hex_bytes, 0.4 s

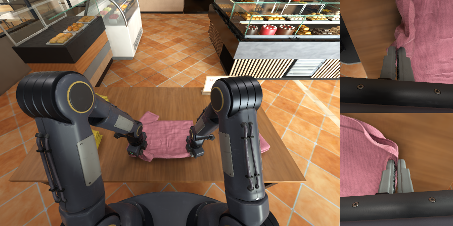R 127 745 341, -1 100 0, 36 1 -93, 3. L -154 681 321, 0 100 0, 27 0 96, 2. Base. Head 0 49. Camera 1593, 0 75 66, 100 0 0

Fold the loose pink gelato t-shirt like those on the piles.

83776B7A481E746B20F9F84D93F7427F47FE5A3FA7800800800800800
